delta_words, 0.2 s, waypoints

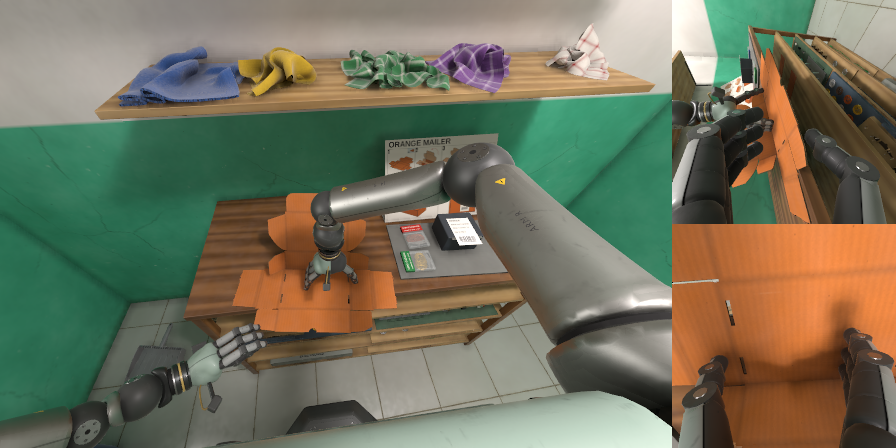R -15 683 380, 1 100 0, -100 1 0, 126, tips 0 -76 144, 23 74 147, 0 74 147, -23 74 147. L -203 663 190, 79 33 52, -31 94 -14, 48, tips 0 34 144, 23 -32 147, 0 -32 147, -23 -32 147. Base. Head -7 48. Camera 1507, 0 74 67, 100 0 0

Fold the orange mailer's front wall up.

R right 1 down 6 tipnear 1t500500500i500500500m500500500r500499500 L right 3 down 10 near 7 tipnear 1 ccw 1 tipright 1 open 1t500500500i500500500m500500500r500500500 B500500500
